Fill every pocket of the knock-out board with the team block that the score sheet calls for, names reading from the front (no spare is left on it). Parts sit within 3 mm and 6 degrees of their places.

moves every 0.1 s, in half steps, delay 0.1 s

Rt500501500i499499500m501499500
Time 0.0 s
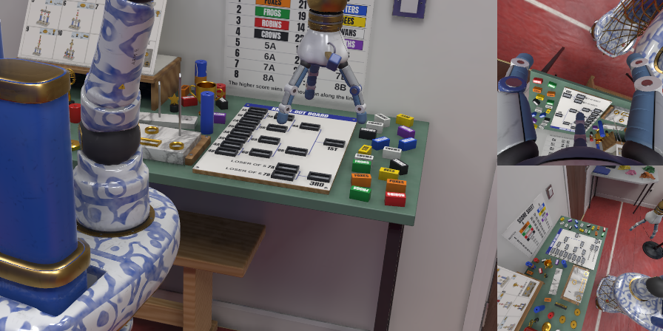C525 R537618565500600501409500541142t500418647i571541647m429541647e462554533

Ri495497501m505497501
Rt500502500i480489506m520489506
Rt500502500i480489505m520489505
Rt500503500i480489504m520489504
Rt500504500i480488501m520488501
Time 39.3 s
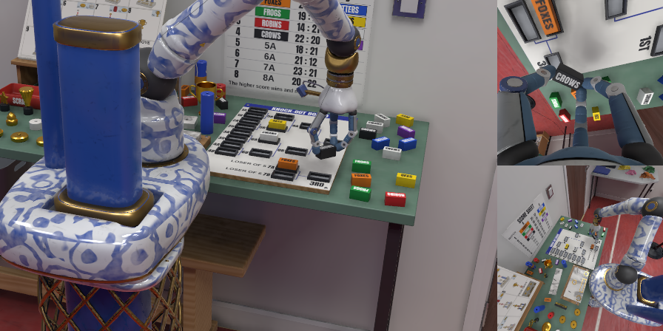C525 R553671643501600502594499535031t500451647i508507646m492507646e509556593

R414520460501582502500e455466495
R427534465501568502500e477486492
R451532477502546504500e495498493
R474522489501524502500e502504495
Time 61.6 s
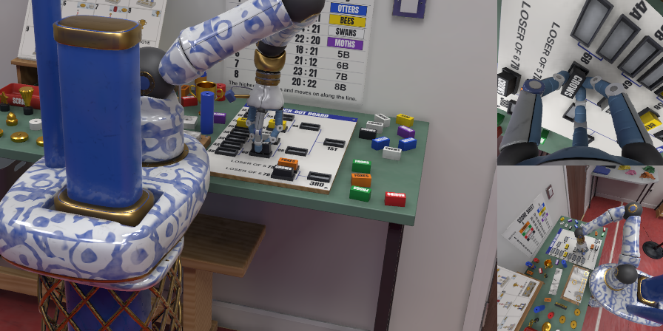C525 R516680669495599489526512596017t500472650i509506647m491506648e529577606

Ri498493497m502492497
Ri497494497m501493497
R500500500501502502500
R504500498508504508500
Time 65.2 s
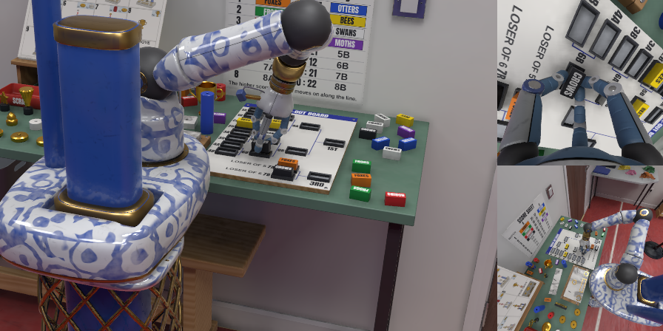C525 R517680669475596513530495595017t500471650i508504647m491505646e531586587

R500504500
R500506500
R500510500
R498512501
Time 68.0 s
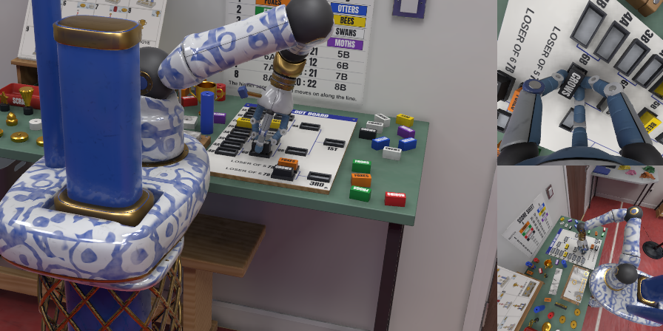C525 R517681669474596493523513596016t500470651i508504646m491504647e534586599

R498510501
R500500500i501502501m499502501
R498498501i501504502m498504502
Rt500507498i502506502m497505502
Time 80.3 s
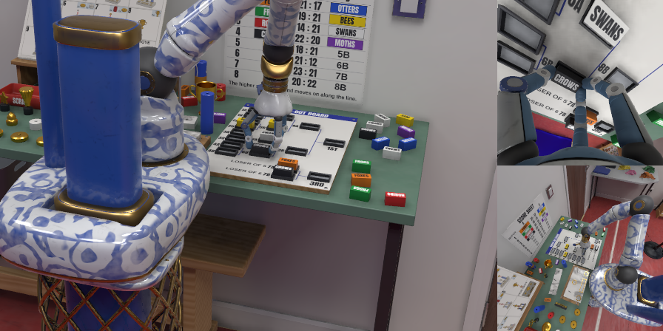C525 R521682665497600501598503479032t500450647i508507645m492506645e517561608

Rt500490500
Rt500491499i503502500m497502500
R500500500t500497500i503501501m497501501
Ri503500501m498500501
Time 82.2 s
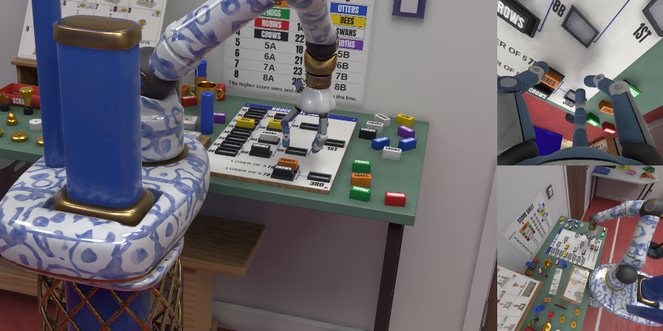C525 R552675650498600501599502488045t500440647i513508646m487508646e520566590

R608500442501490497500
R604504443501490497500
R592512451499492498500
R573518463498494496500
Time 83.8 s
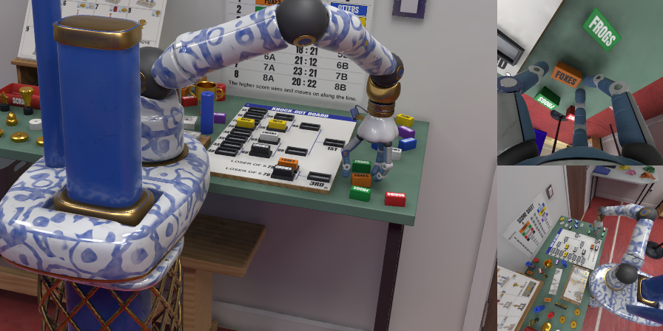C525 R580684635500600501600500497045t500440647i513508646m487508646e529583584

R500504500
R500502500
hold
hold
Rt500512500i497498500m503498500
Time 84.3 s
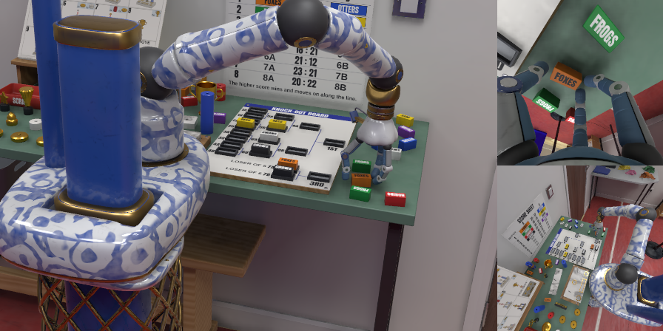C525 R580685635500600501600500497045t500440647i513508646m487508646e529583584

Ri496497499m504497499
Rt500512500i496497499m504497499
Rt500511500i495497498m505497498
Rt500512499i495496498m505496498
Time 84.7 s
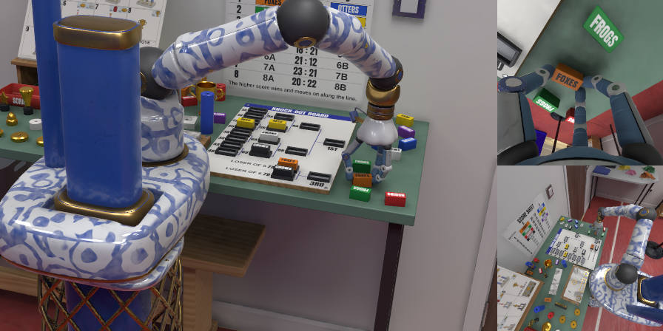C525 R580685635500600501600500497033t500451647i510507646m490507646e529583584

Ri496496498
Ri498495498m502495498
Ri499495499m500495499
Ri500495499
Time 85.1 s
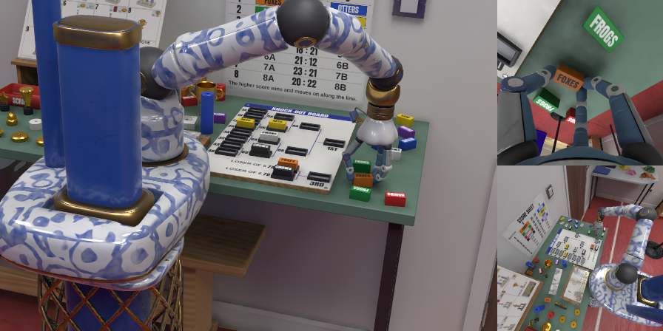C525 R580685635500600501600500497031t500452647i508508646m492508646e529583584

Ri501495499m499495499
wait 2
R491488499500504500500
R478476498500508500500
R447458498500516500500
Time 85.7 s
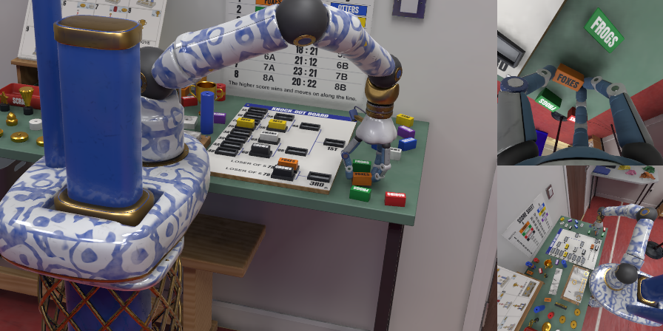C525 R579683635500600501600500495032t500452647i509508646m491508646e528582584

R419450497501524502500
R404468494501526502500
R407494495501526502500
R434510497502520504500
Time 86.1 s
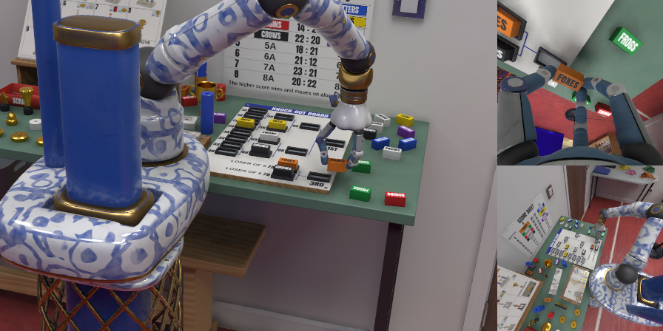C525 R560676634501600502597500477032t500452647i509508646m491508646e517567581

R462512498502512504500
R487508499
R496502500
hold
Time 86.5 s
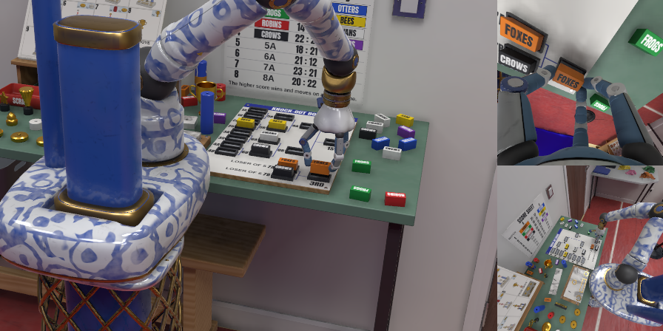C525 R555678634499600502596501471032t500452647i509508646m491508646e516565581

R500500500
hold
R500502500
R500506500497498499500
R500508500
R500510500
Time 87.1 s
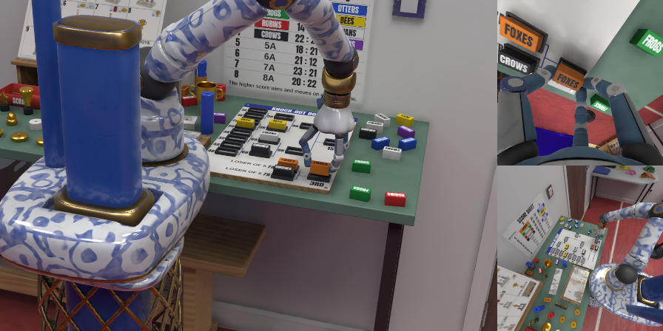C525 R555679634499600501596501472032t500452647i509508646m491508646e516566582

R500510500
R500510500
R500510500
R500510500
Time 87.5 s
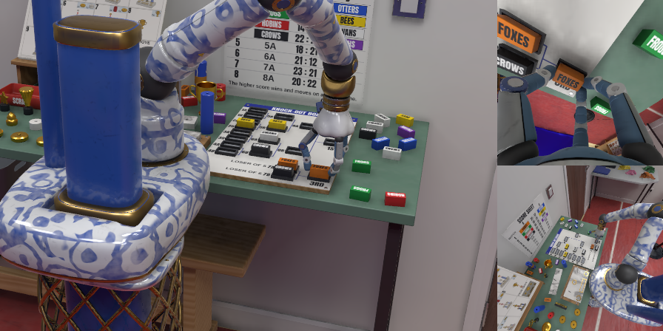C525 R555681634499600501596501472032t500452647i509508646m491508646e517567582

R500506500
hold
hold
Rt500490500i503502500m497502500
hold
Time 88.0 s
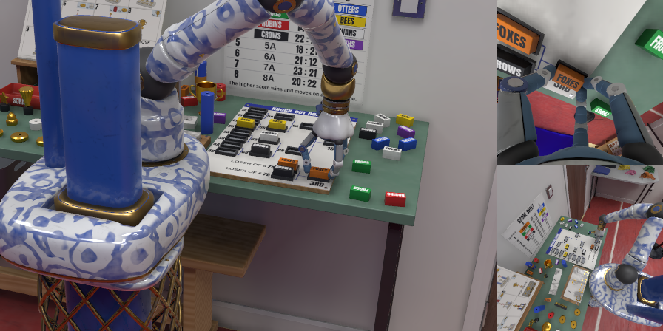C525 R555682634499600501596501472032t500452647i509508646m491508646e518567582

Rt500490500
Rt500490499i503501500m497502500
Rt500495499i502500500m498500500
Rt500499500i502499501m499499501
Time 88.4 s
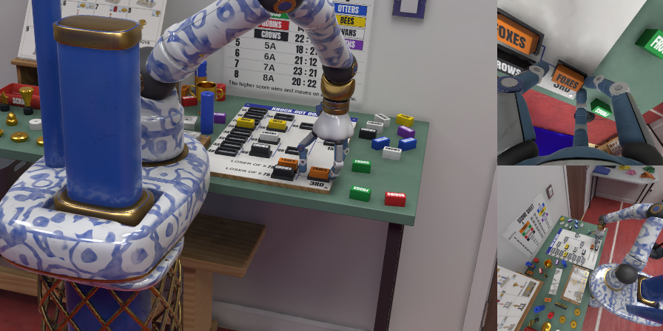C525 R555682634499600501596501472046t500439647i512509646m488510646e518567582

Rt500502500m499498501
hold
Rt500501500i500499500
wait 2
R504490498
R509478496
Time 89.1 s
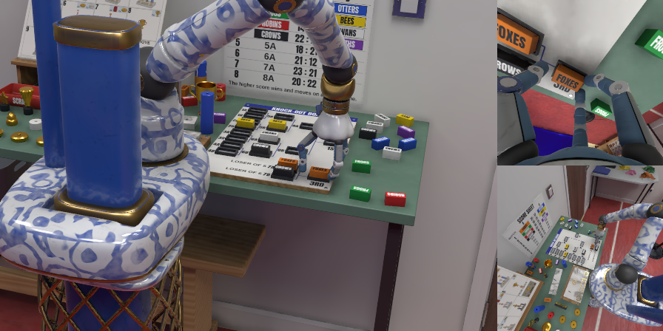C525 R555681634499600501596501472045t500440647i514508647m486508647e517567582

R524468490500498500500
R541464479500496500500
R571474462500492500500
R597490447500490500500
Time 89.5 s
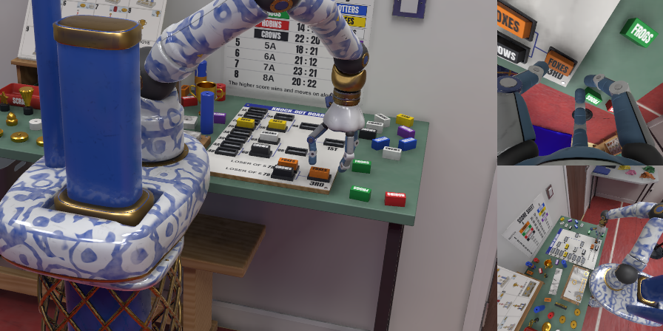C525 R562675631500600501597501475045t500440647i514508647m486508647e516567580

R612500440500488500500
R613504440499488498500
R602510444499488498500
R587518453499490498500
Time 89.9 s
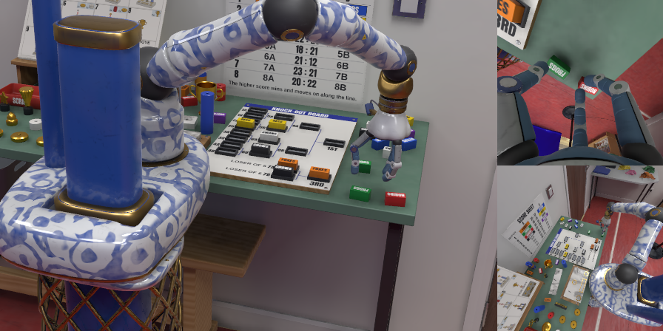C525 R588675617499600502599501484045t500440647i514508647m486508647e525581575

R559518469498494496500
R529514486
R510508494
hold
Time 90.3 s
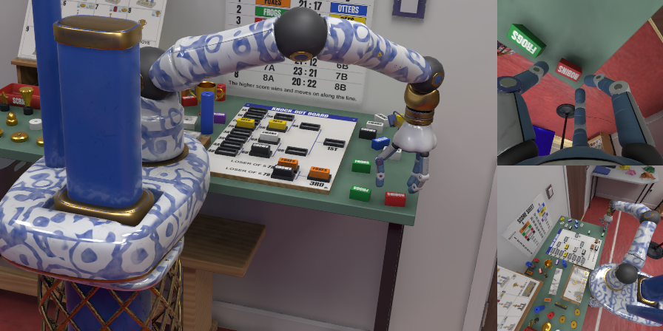C525 R596678612500600501599500487045t500440647i514508647m486508647e528587576

hold
hold
R501510502500498500500
R501520502
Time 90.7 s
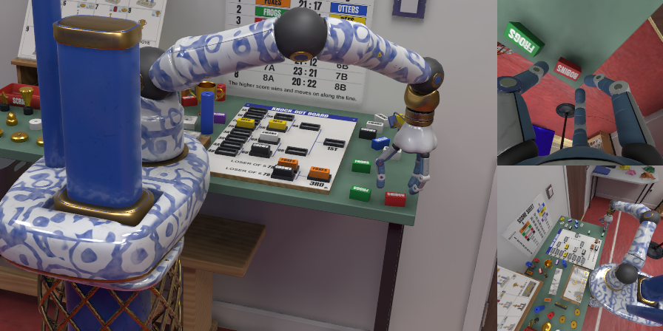C525 R596679612500600501599500487045t500440647i514508647m486508647e528587576

R501524502
R498524501
R500518500
R500510500
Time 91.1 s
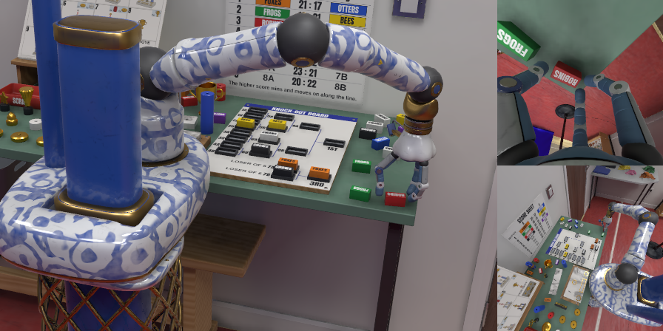C525 R596684612500600501599500488045t500440647i514508647m486508647e529590576

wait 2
R500500500
hold
Rt500512500i497498500m503498500
Ri495497499m505497499
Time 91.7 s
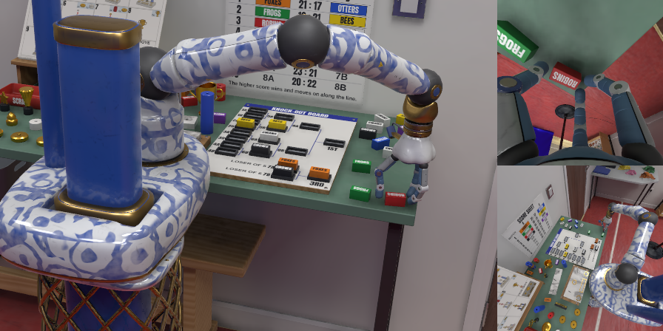C525 R596685612500600501599500488043t500442647i513508647m487508647e529591576

Rt500512500
Rt500511500i494497498m506497498
Rt500512499i494496497m506496497
Rm505495497
